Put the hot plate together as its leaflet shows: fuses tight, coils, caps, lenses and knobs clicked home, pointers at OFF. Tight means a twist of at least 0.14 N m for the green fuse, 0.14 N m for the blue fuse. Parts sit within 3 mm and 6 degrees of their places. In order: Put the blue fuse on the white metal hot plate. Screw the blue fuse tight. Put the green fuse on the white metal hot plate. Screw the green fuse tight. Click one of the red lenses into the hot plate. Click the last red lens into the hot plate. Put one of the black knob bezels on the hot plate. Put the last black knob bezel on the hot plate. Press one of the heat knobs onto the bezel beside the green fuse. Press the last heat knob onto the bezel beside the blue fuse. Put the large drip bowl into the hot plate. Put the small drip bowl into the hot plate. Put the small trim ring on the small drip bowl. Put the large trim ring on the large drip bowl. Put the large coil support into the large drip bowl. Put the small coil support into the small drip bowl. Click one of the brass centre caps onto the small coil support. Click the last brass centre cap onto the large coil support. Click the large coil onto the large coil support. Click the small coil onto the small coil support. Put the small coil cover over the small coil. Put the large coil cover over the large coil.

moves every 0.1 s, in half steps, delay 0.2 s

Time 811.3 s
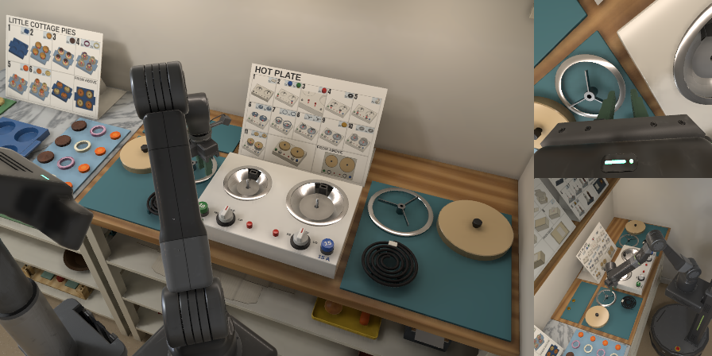C545 R450747501500600500564500424027e448627432

R499540498
R501532497
R501518497
R501506497
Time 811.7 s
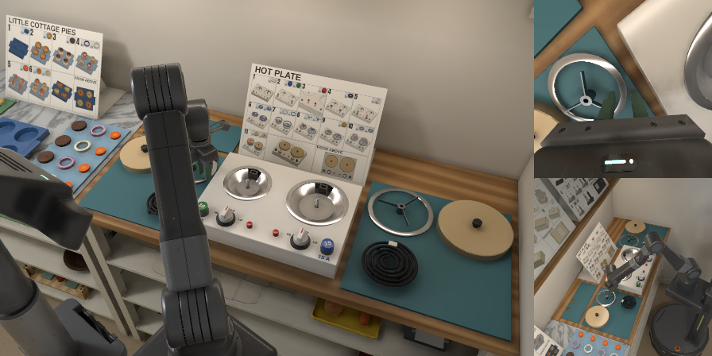C545 R450754501500600500564499424027e447630436

hold
hold
R499498498500500500473
hold
hold
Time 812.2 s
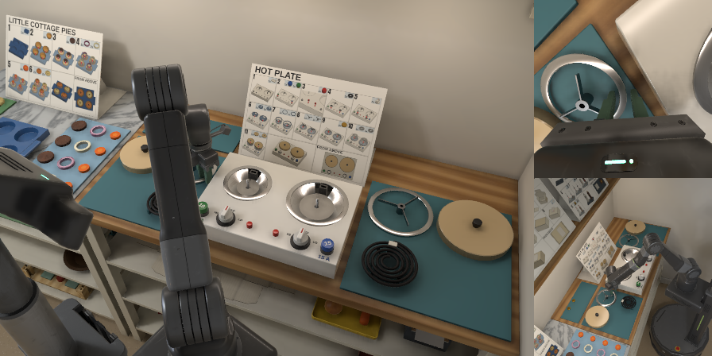C545 R450755501500600500564500424027e447631436

hold
hold
R501498497
hold
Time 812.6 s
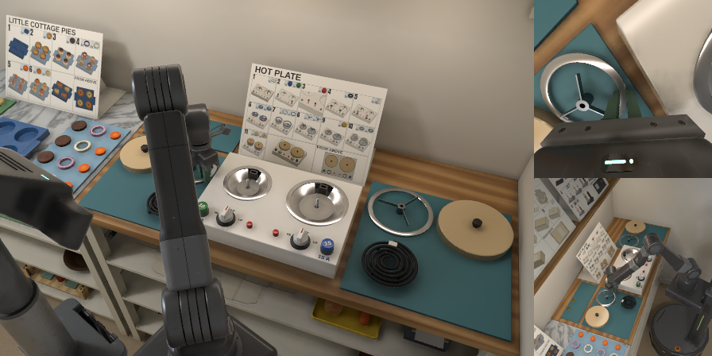C545 R450755501500600500564499424012e447631436

hold
R501482497
R501464497
R501446497
R499444498
R499462498
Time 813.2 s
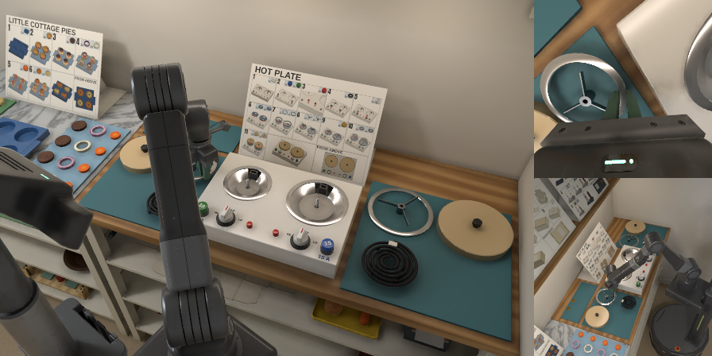C545 R450747501500600500564500424012e448627433

hold
R499496498
hold
hold
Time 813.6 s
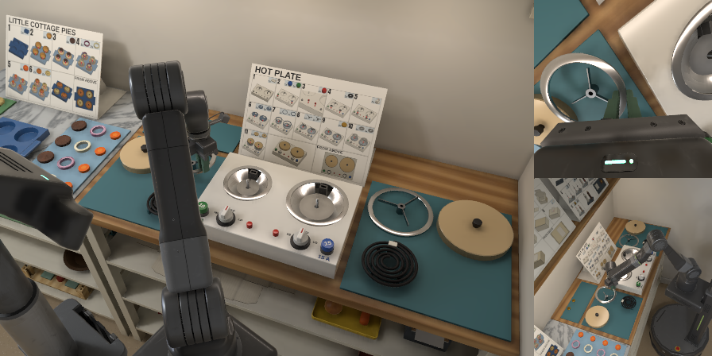C545 R450744501500600500564499424012e448626431

hold
R513472490
R530446477
R551442462
R568454449
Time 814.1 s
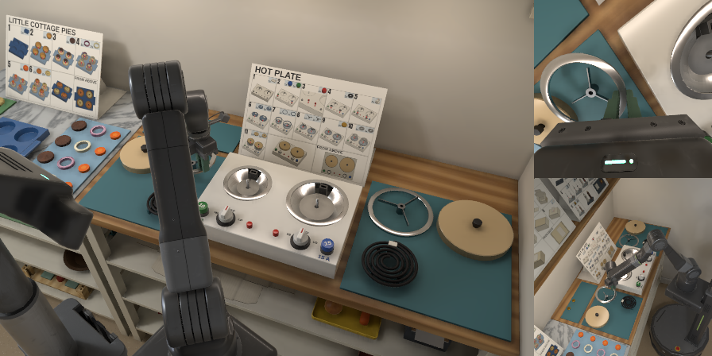C545 R452739499500600500564500424012e450622427

R579466444
R580474441500500500500
R582478441
R582478441
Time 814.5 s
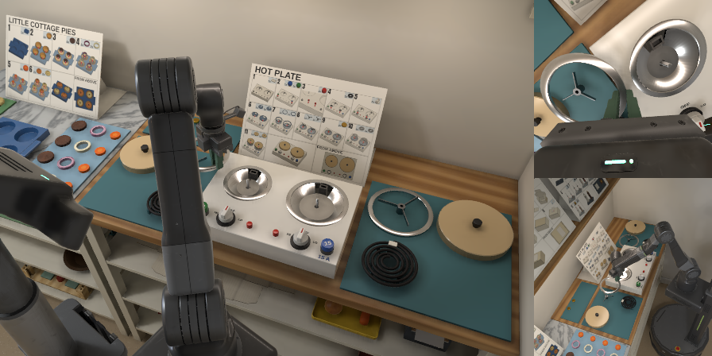C545 R466732490500600500564500424012e458614416

R582478441
R582482441
R578498442
R568516449
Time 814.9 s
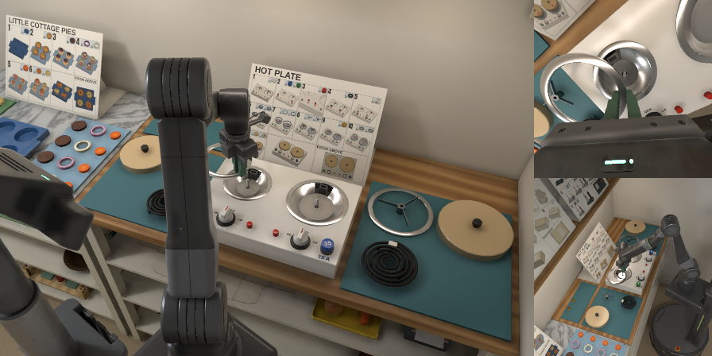C545 R485727476500600500565500424012e466610407

R541532468
R516540487
R502528499
hold
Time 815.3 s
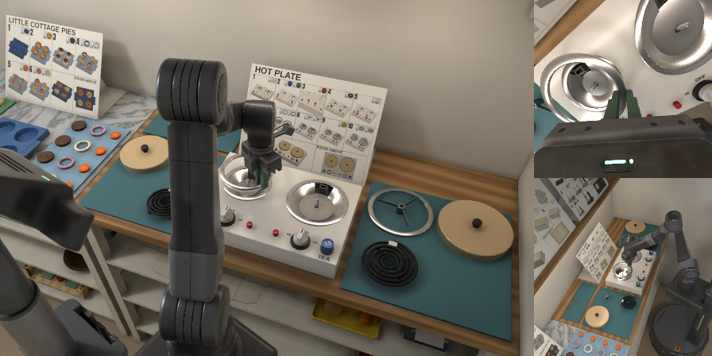C545 R495733469500600500565500424012e470610407

hold
hold
hold
hold
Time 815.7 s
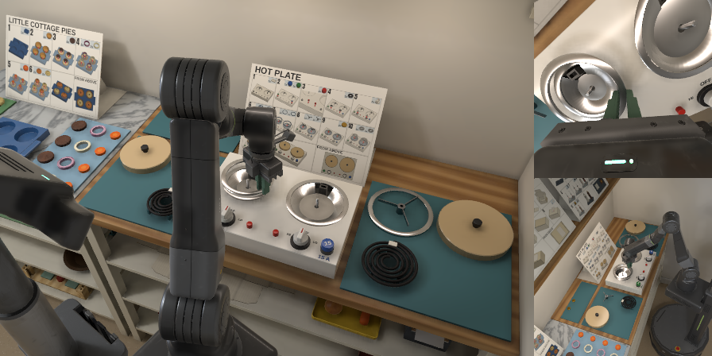C545 R495735469500600500564500424012e470610408

R499500498
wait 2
R499498498
hold
R499500498
R499512498
R499524498
R499522498
R499514498
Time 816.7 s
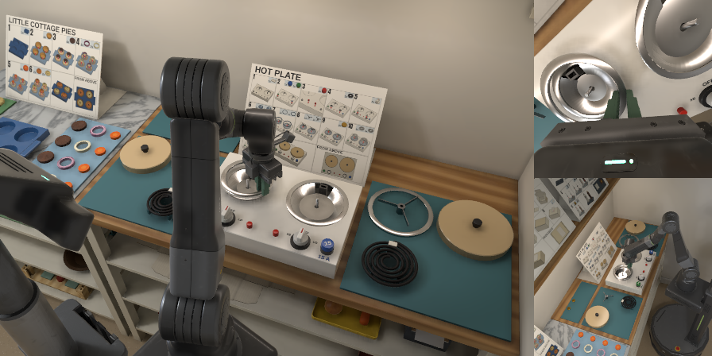C545 R495738469500600500564500424012e470611411

R499508498
R500506500
hold
R501500497
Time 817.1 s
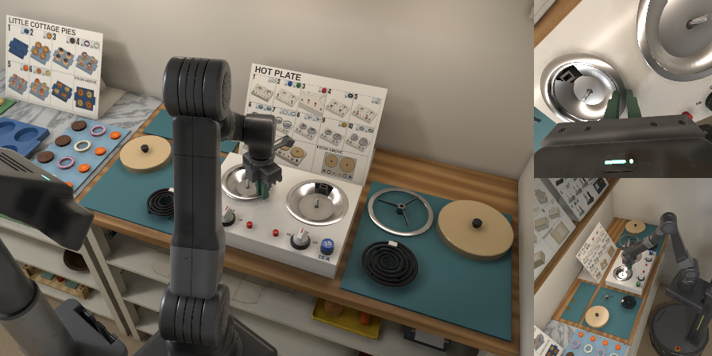C545 R495740469500600500565500424012e470612412

hold
hold
hold
R499498498500500500514
R499498498500500500509
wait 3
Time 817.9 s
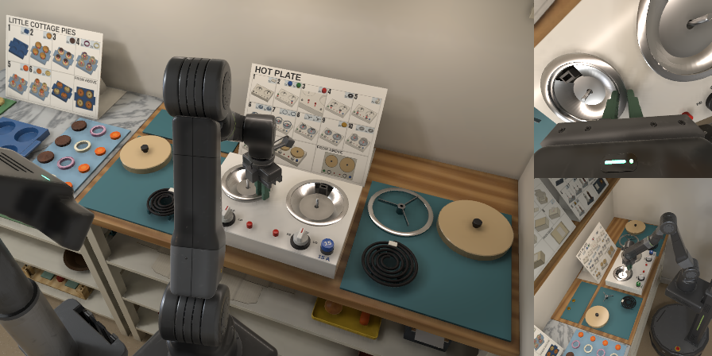C545 R495740469500600500564500424026e470612412

R501498497
hold
hold
hold
R510468498
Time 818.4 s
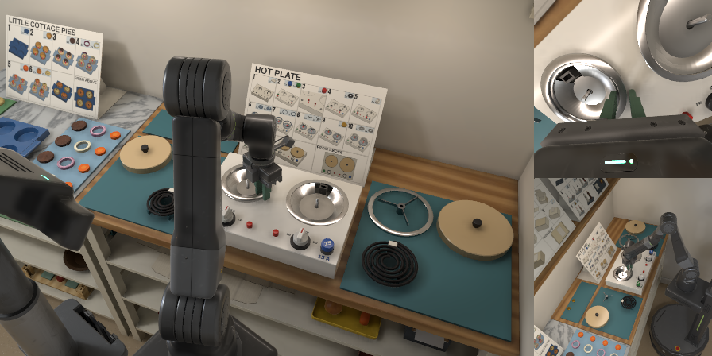C545 R495740469500600500564500424021e470612412

R524440496500496500506
R555446492502484499500
R583474492500472500500
R596492491500466500500
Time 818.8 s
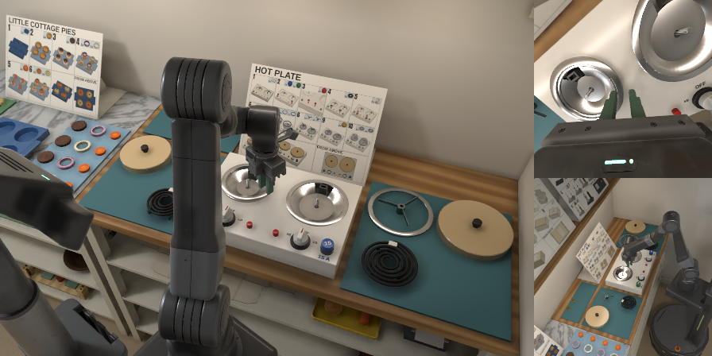C545 R503731469500600501570500429021e472610407

R594500492500464500500
R589500491499462498500
R590500493499462498500
R589500491500462500500
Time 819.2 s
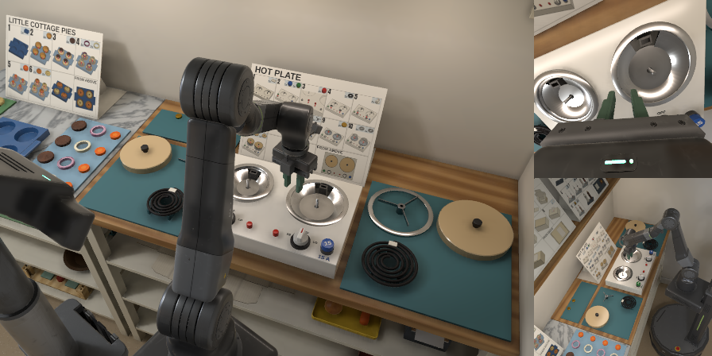C545 R523730467500600500587500451027e481612409

R589500491500462500500
R589500491499462498500
R589500491499464498500
R589502491501464497500
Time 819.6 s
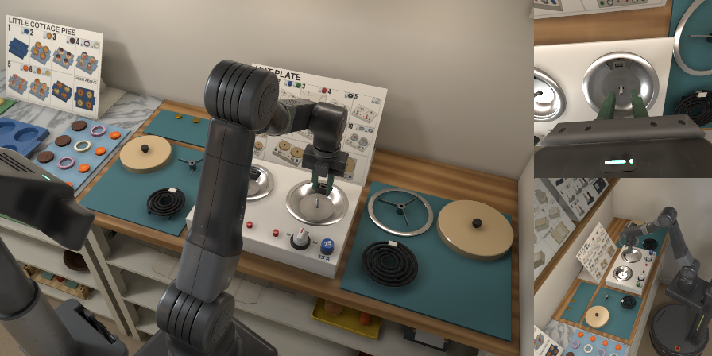C545 R542731466500600500597500477027e491616411

R589504491502462499500
R588508492500462500500
R586520493499464498500
R577544492499470498500
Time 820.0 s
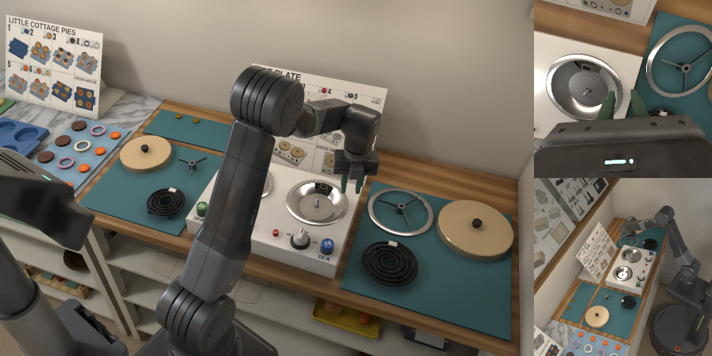C545 R559732465499600500600501501027e502621414

R564564493499478498500
R537566496
R512554497502496499500
R499530498502500499500
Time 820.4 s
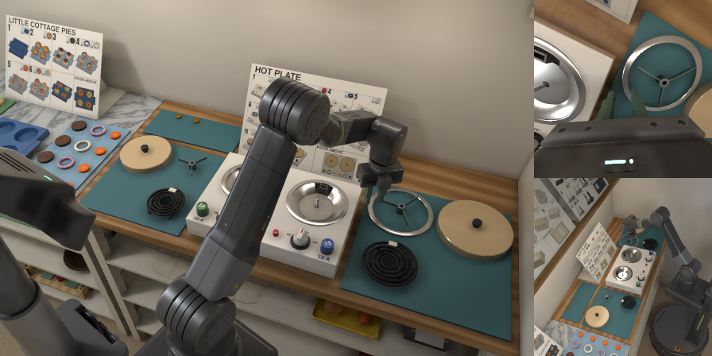C545 R573744464500600499598501517027e513630419

R497510499
hold
hold
hold
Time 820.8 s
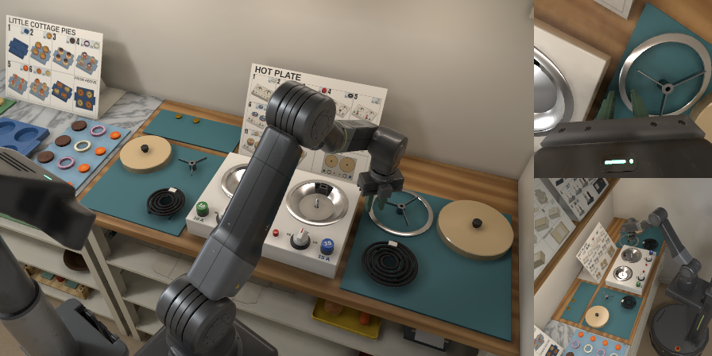C545 R573748464500600500598500517027e514632420

hold
hold
R497498499
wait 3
R500520500
R500538500
R500534500
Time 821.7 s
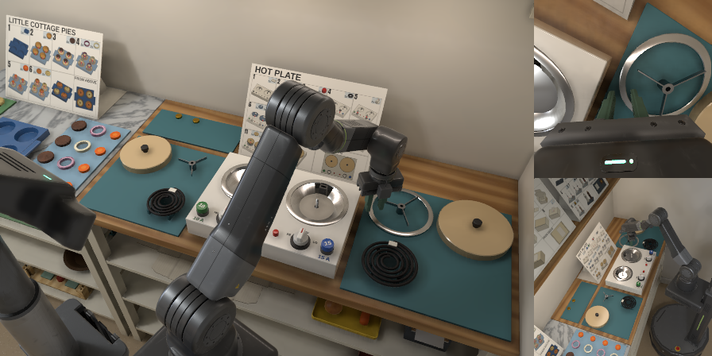C545 R573751464500600500598500517027e514633421

R498518501
R497510499
R499510498
R499506498
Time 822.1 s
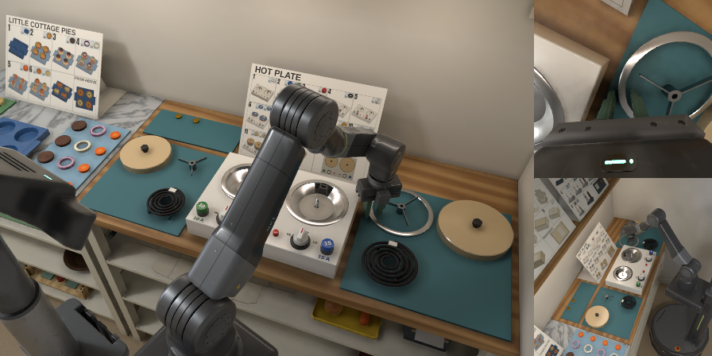C545 R573755464500600500598500517027e516635423

hold
hold
R499500498500500500473
hold
hold
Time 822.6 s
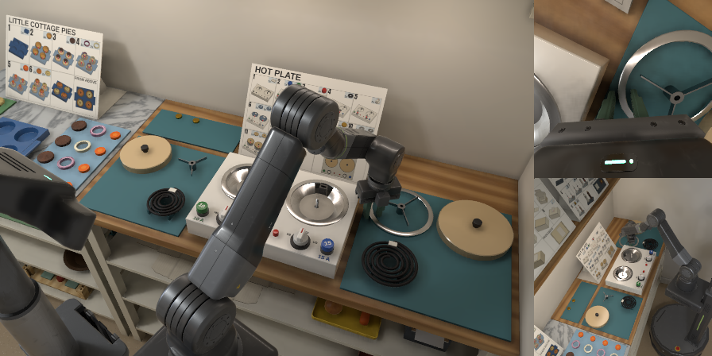C545 R573756464500600500598500517027e516636423

R498498501
hold
hold
hold
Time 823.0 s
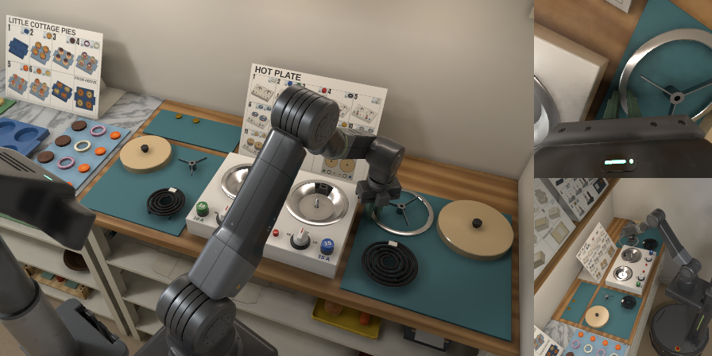C545 R573756464500600500598500517012e516636423

hold
R499492498
R499486498
R499480498
R499476498
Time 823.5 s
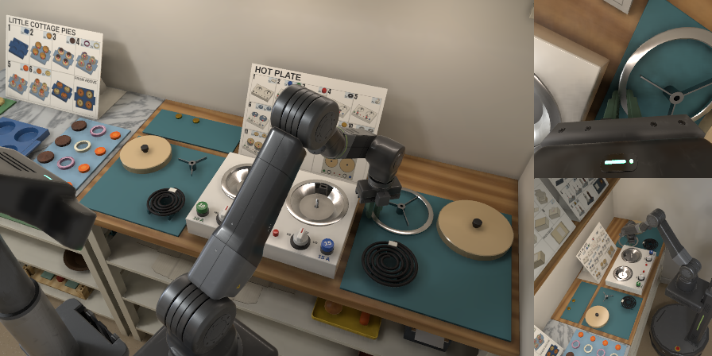C545 R573754464500600500598500517012e516635423

R497468499
R497464499
R497466499
R499470498
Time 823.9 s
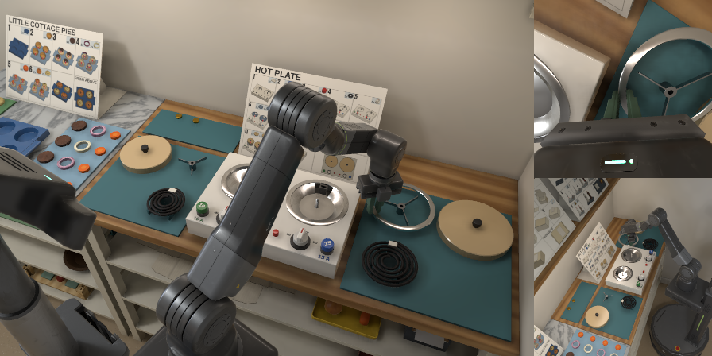C545 R573749464500600500598500517012e514632421

R499480498
hold
hold
R491482499
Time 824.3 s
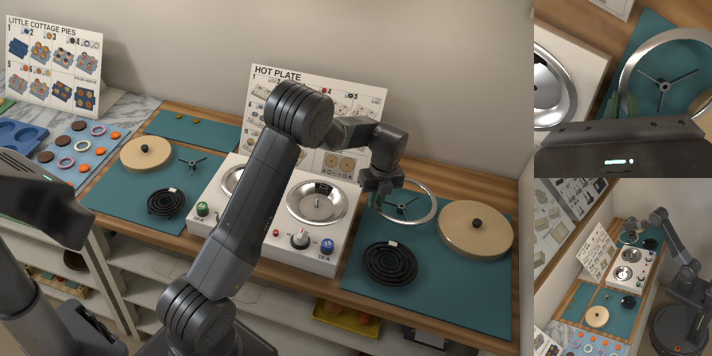C545 R573745464500600500598500517012e513631420

R480462498
R459442495
R441438494
R420450494
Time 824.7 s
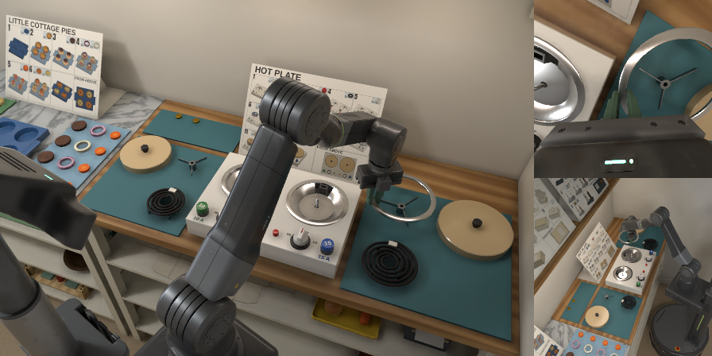C545 R569738464500600500599500517012e509626417

R406472491
R397488492
R397494492
R397498490
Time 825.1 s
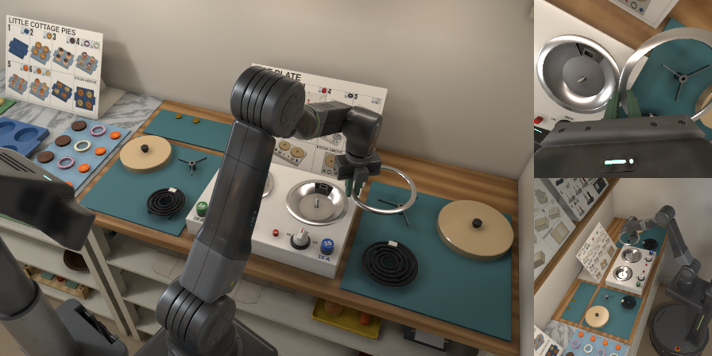C545 R547731462500600500598500517012e496617411

R397500490
R397502490
R401504491
R415510492
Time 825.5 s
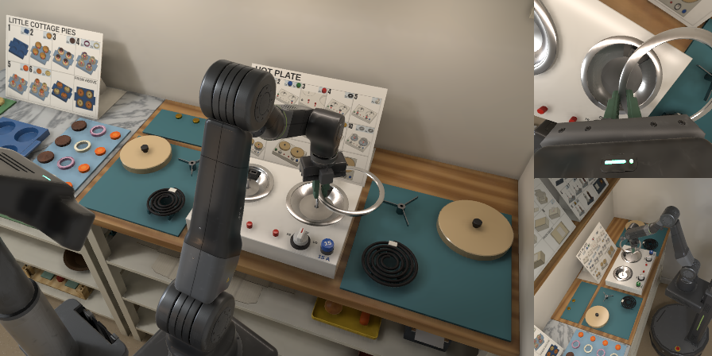C545 R528731461500600500598500517012e484611406

R432514493
R455514495
R472512496
R488506496
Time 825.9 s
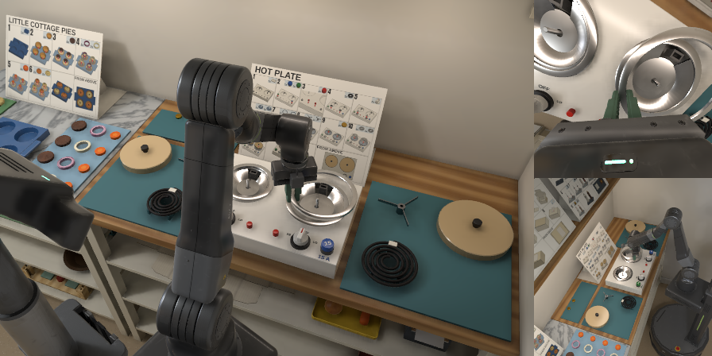C545 R513734460500600500598500517012e478610405

hold
hold
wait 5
R501512497
R501526497
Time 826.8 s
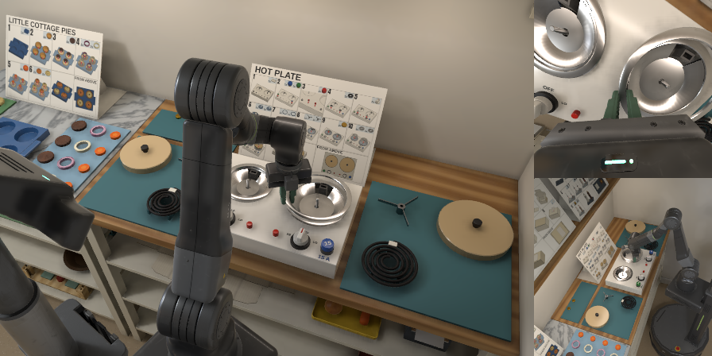C545 R512735459500600500598500517012e477610405

R499524498
R500512500
R499506498
R499506498
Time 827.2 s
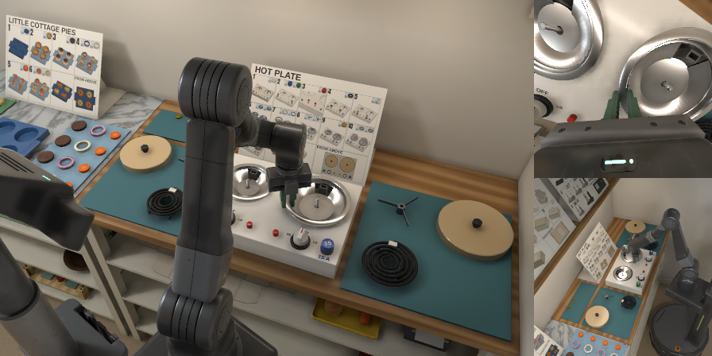C545 R512740459500600500598500517012e478611408

R499504498
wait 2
R499500498
R499498498500500500514
R499498498500500500509
hold
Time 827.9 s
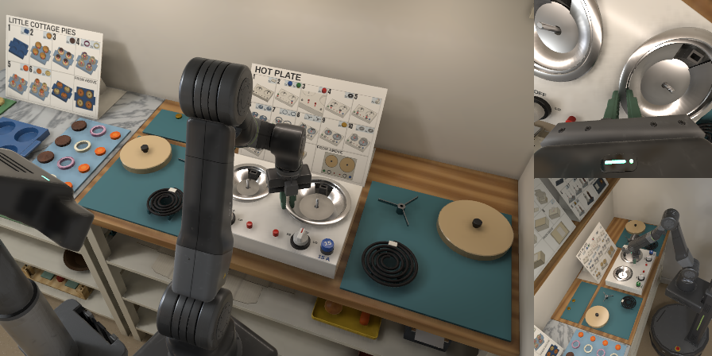C545 R512740459500600500598500517012e478611409

hold
hold
hold
hold
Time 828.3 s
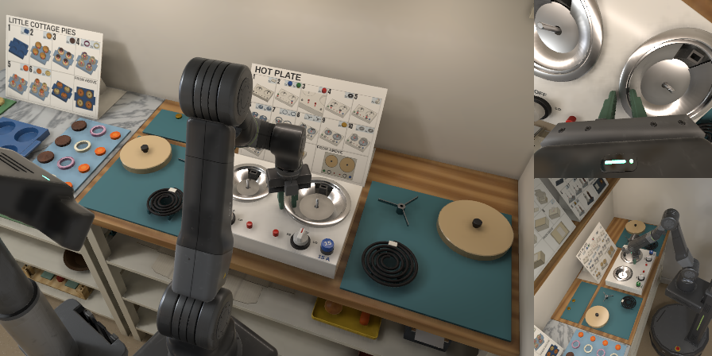C545 R512740459500600500598500517021e478611409

hold
R508464499500498500500
R522434500500496500497
R552440505502484499507
R582468510500472500500
R599492514500464500500
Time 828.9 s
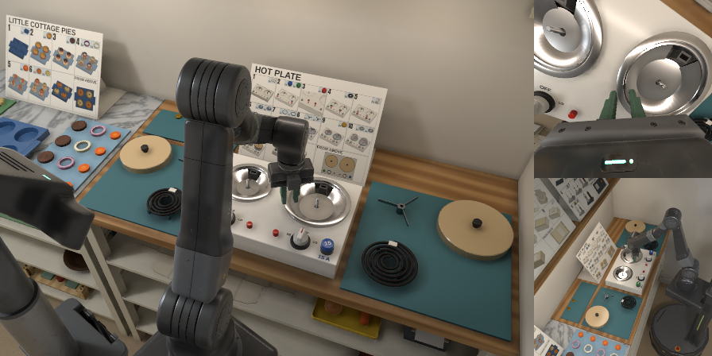C545 R517730460500600500597500523021e479609403

R601506515500462500500
R599510514499462498500
R598510512499460498500
R598512512501460497500
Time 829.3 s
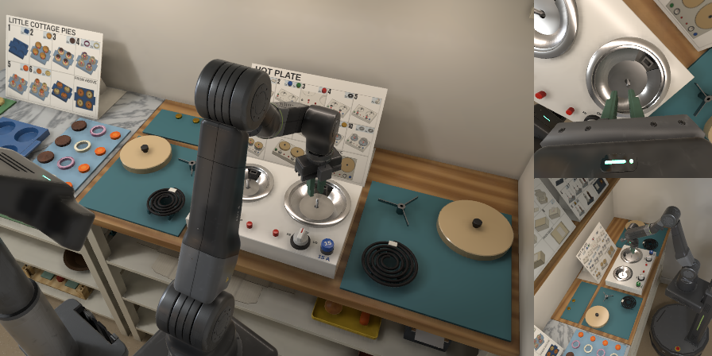C545 R538730463499600500588501548018e490614409

R598512512501462497500
R596512513500462500500
R597510514500462500500
R599512514501462497500
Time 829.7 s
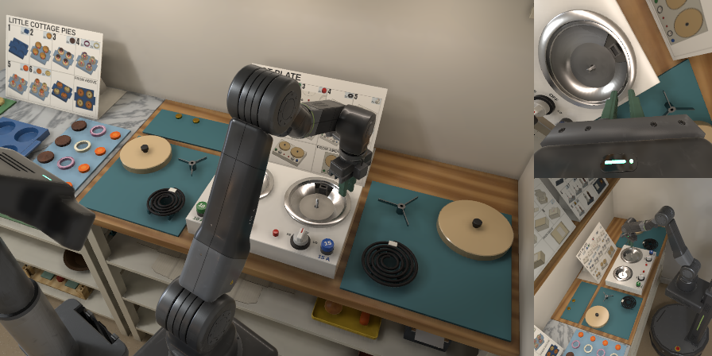C545 R559733466499600500570501571018e502622415

R598514512501462497500
R595526511502468499500
R587538512500476500500
R555550508
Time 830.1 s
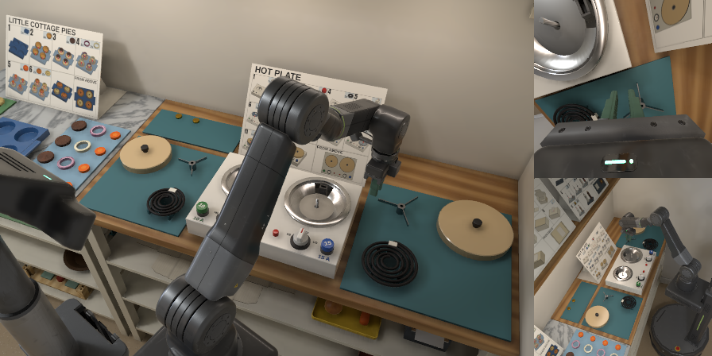C545 R578736469500600500551500586018e516633421

R520552502501496497500
R502532499
hold
hold
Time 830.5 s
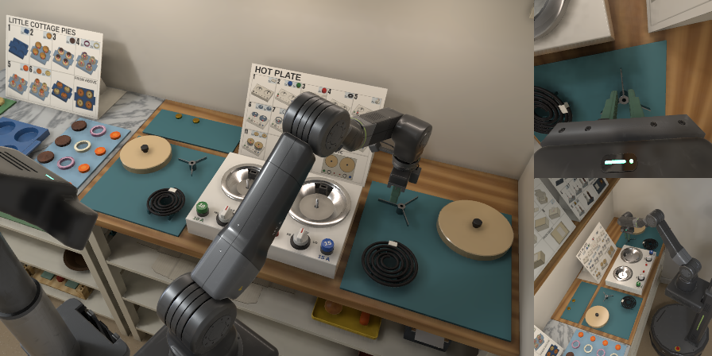C545 R588747470500600500543500590018e522641424

hold
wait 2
R496498500
hold
hold
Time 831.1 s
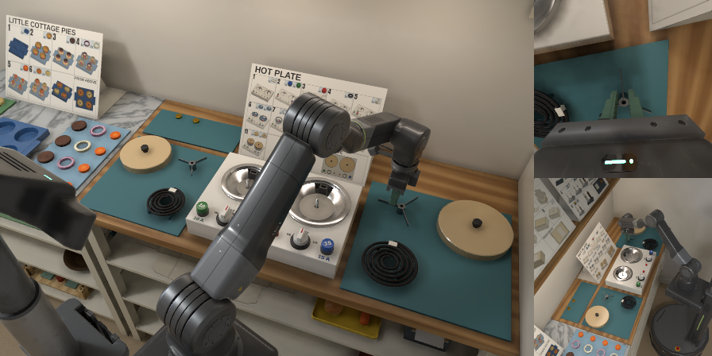C545 R588747470500600500543500590018e522641424

hold
R499514498
R497526499
R497526499
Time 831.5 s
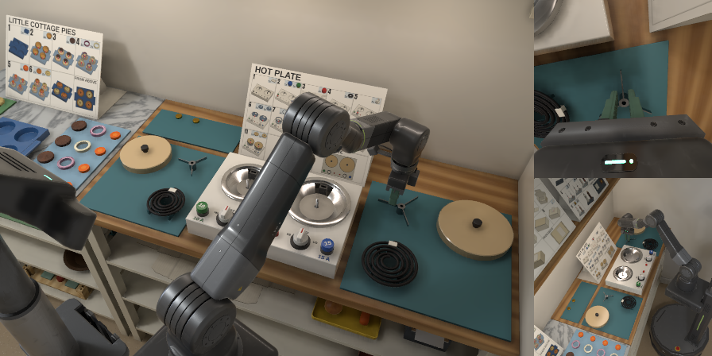C545 R588748471500600500543500590018e522642425

R498514501
R499506498
hold
hold
